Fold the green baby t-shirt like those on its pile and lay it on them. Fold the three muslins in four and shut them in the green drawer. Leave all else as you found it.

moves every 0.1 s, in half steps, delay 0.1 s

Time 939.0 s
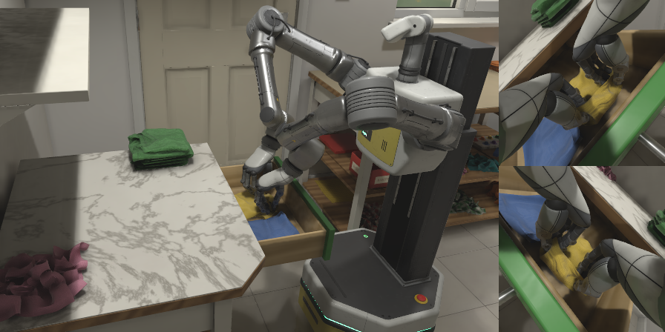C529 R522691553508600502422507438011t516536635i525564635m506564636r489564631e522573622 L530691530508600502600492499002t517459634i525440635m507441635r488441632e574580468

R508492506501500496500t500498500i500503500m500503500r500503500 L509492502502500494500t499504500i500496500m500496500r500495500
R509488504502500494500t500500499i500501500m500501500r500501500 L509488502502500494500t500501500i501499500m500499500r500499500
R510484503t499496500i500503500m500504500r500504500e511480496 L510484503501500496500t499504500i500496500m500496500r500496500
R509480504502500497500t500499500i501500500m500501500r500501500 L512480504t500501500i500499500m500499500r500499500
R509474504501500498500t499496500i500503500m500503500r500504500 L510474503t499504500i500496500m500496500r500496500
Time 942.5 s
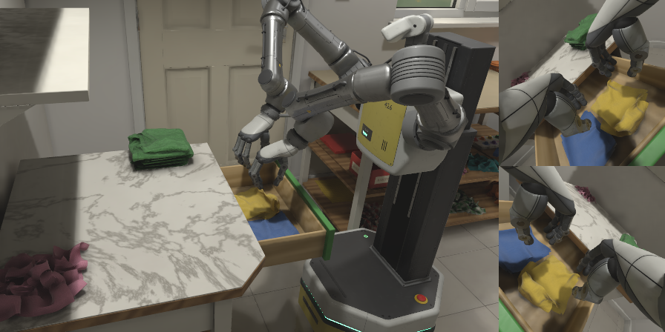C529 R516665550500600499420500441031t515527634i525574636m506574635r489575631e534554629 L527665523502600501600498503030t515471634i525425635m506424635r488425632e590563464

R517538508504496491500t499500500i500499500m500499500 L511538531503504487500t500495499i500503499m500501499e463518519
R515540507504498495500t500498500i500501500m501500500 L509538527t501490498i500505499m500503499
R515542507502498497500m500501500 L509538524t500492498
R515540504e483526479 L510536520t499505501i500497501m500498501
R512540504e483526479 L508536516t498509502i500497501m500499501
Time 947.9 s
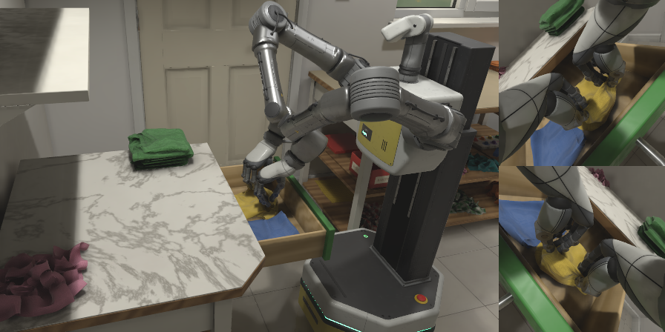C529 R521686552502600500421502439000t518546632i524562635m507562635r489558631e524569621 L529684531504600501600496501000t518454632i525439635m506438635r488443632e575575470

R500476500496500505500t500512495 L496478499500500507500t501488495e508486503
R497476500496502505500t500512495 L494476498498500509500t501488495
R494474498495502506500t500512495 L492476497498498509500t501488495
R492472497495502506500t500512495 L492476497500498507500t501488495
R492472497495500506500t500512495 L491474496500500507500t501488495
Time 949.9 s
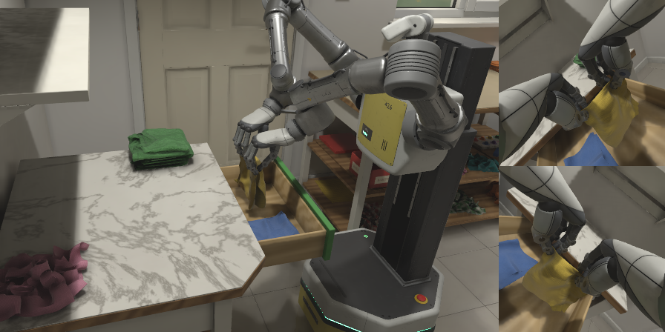C529 R511654548482598487421478443000t518546632i524562635m507562635r489558631e535553633 L518654526478598499598522502000t518454632i525439635m506438635r488443632e590561466

R492454494496500505500t500512495 L494454495500500507500t501488495
R492454494t500512496 L493454492t501488495
R492456494498500503500t500512496 L493456492499500504500t501488495
R492458491496500505500t500512495 L492456491499500504500t501488495
R492458491496500505500t500512495i499489496r500499500 L490458490501500506500t501488495
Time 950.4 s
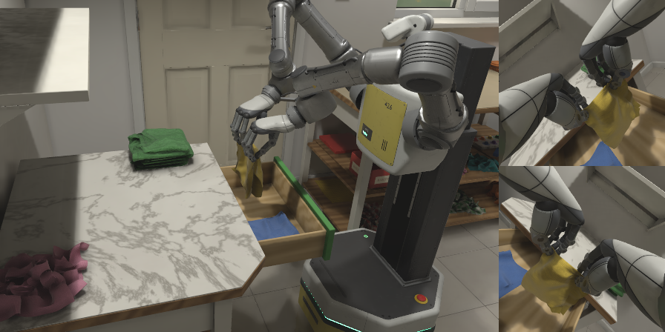C529 R508641545478596484421473444000t518546632i524562635m507563635r489558631e540547637 L515641524474596499596526502000t518454632i525439635m506438635r488443632e598555465

R492456491498500506500t500512495e519484502 L490458490501500506500t501488495
R491454488t500512496e518484499 L491456488499500504500t501488495
R491454486498500503500t500512496e514486498 L492454484499500504500t501488495
R491454483496500502500t500512496e511490499 L491452483499500504500t501488495
R489456481498500503500t501512495m499494498 L489456481499500504500t501488495
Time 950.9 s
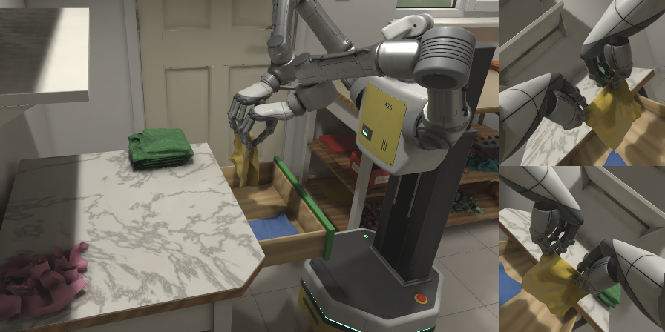C529 R505631542476595483422470445000t518546632i525562635m507563635r489557631e544543638 L513631521470595499595530502000t518454632i525439635m506438635r488443632e603553463

R489458481498500503500t501512495 L489458481499500504500t501488495
R490462480498500503500t501512495 L489462479502500504500t501488495
R489468479496500505500t501512495m500493497 L487466477502500504500t501488495e516498492
R485476476t501512495 L485476476499500504500t501488495
R484482478498500503500t501512495i498488496 L484482478499500504500t501488495
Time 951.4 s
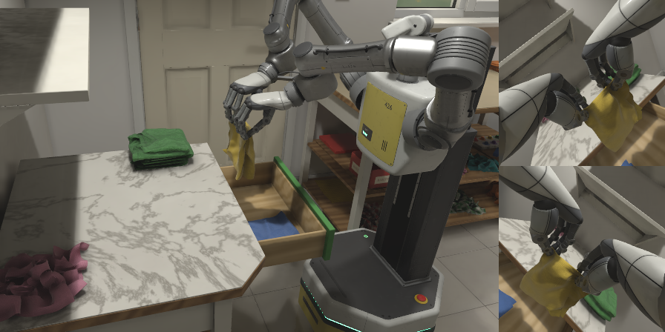C529 R501621536472594481423466445000t518546632i525562635m507563636r489557631e546541636 L508621514467594499594534502000t518454632i525439635m506438635r488443632e610552460

R480486477498500503500t501512495 L483488477499500504500t501488495
R478490476498500503500t501512495r500499500 L479490474t501488495
R477494475498500503500t501513495 L478492473500500503500t501488495
R475494473498500503500t501513495 L473494472499500504500t501488495
R472494471496500505500t501513495 L472494471499500504500t501488495
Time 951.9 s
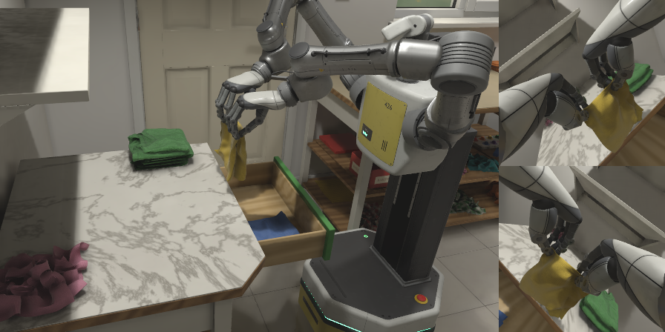C529 R496619530471593480424464446000t518546632i525561635m507563635r489556631e545543632 L503619508464593499593536502000t518454632i525439635m506438635r488443632e611554458

R470492470t501513495e490512470 L470494470499500504500t501488495
R469494468498500503500t501513495e489514469 L467494467t501488495
R467494467498500503500t501513495e484518468 L466494466500500503500t501488495
R463496466496500502500t501513495e482522468 L464494465501500506500t501488495
R463496466496500502500t501513495 L464496465t501488495
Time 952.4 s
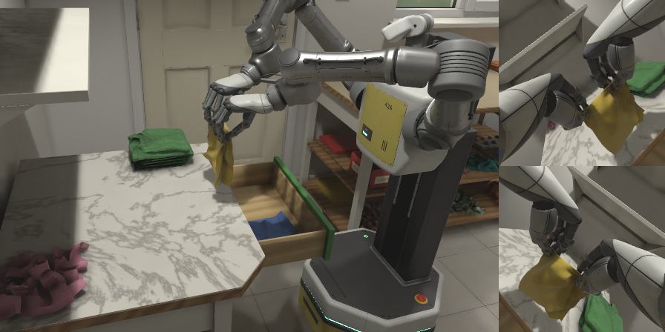C529 R487618521468592478425462447000t518546632i525561635m507563635r489556631e542546624 L494618499462592499592538502000t518454632i525439635m506438635r488443632e609557456

R466496469498500503500t501513495 L467498467499500504500t501488495
R471496473498500503500t501513495 L471496473t501488495
R477498480498498503500t501513495 L479498481t501488495
R486496489t501513495 L486496489500500503500t501488495
Rt501513495 Lt501488495
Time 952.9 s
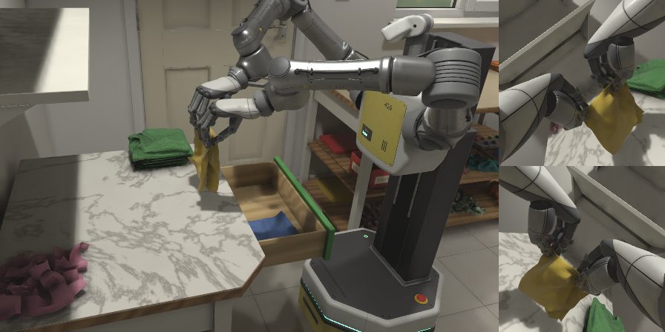C529 R479618513467591477426460447000t518546632i525561635m507563635r489556631e538551617 L486618492460592499592540502000t518454632i525439635m506438635r488443632e606561455

Rt501513495 Lt501488495
R503498502t501513495 Lt501488495
Rt501513495 Lt501488495
Rt501513495 Lt501488495
Rt501513495 Lt501488495
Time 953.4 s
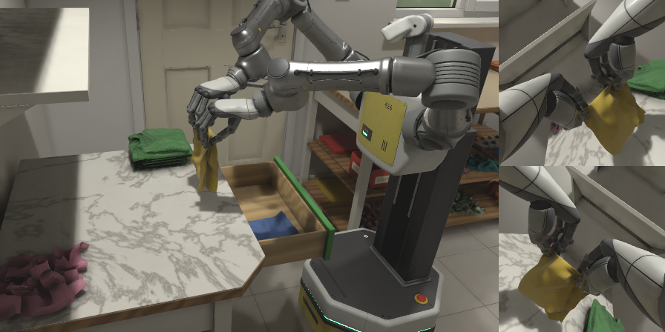C529 R479618513467591476426459447000t518546632i525561635m507563635r489556631e538551617 L486618491459591499591541502000t518454632i525439635m506438635r488443632e606561455

Rt501513495 Lt501488495
Rt501513495 Lt501488495
Rt501513495 Lt501488495
Rt501513495 Lt501488495
R497498500t501513495 L497498500t501488495
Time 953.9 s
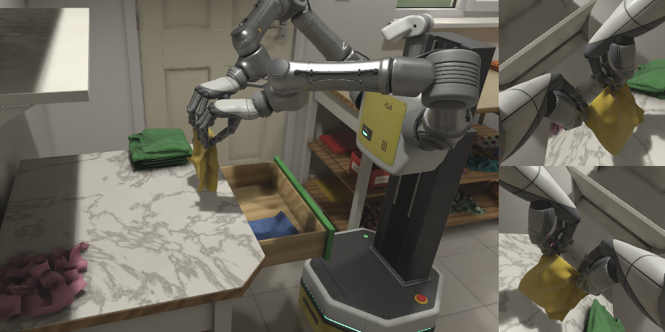C529 R479618513467591476426459447000t518546632i525561635m507563635r489556631e538551617 L486618491459591499591541502000t518454632i525439635m506438635r488443632e606561455

R488498499t501513495 L488498499t501488495
R472500494499502502500t501513495 L473500492t501488495e474504511
R457502487t501513495 L457500487499498502500t501488495e465510513
R445502483498500503500t501513495 L445502483t501488495e456522512
R438502483t501513495 L437504480499500504500t501488495e453532509
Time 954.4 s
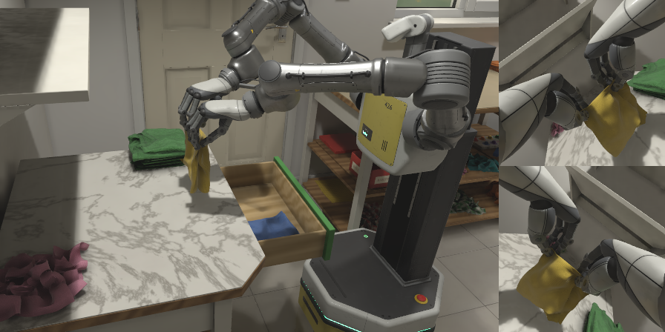C529 R470618510466591476426458447000t518546632i525561635m507563635r489556631e535556614 L477618488459591498591541503000t518454632i525439635m506438635r488443632e599563457

R439502481498500503500t501513495 L440502479501500506500t501488495e454532508
R445504483498500503500t501513495 L446504479t501488495e457534507
R453504486496500505500t501513495 L454504485499500504500t501488495
R459506488496500505500t501513495 L460504487498500506500t501488495
R466506492496500505500t501513495 L467506490t501488495
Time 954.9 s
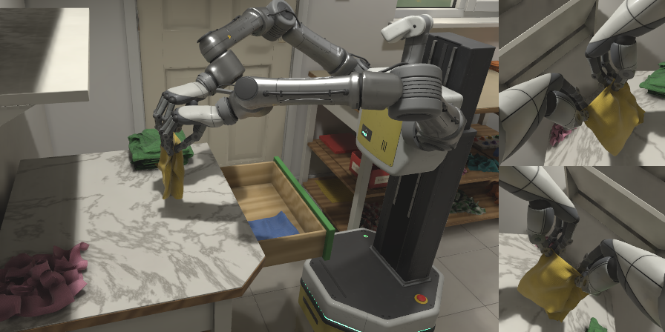C529 R456620505464590475427456448000t518546632i525561635m507563635r489556631e529567608 L463620483456590499590544502000t518454632i525439635m506438635r488443632e590571459

R476506495t501513495 L476508492501500506500t501488495
R484506498498500503500t501513495 L485506496t501488495
R493506500498500503500t501513495 L493506500499498504500t501488495
R500510503498500503500t501513495 L500508503t501488495
R508512506t501513495 L508510506t501488495
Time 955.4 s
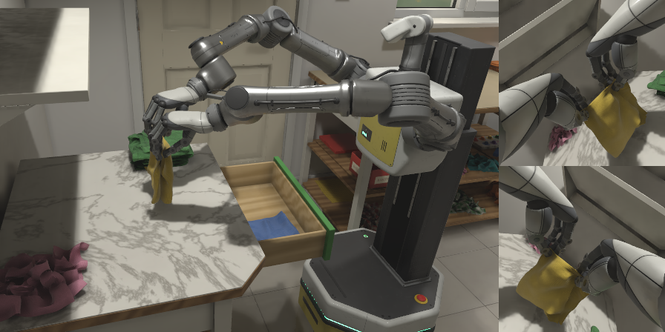C529 R452622503462589473428454448000t518546632i525561635m507563635r489556631e527570607 L459622482454589498589546503000t518454632i525439635m506438635r488443632e587573459

R515512507t501513495 L515512507t501488495
R520512507t501513495 L520514507t501488495
R523512510t501513495 L523512510t501488495
R523510510t501513495 L523510510t501488495
R524508511t501513495e507488498 L524508511t501488495
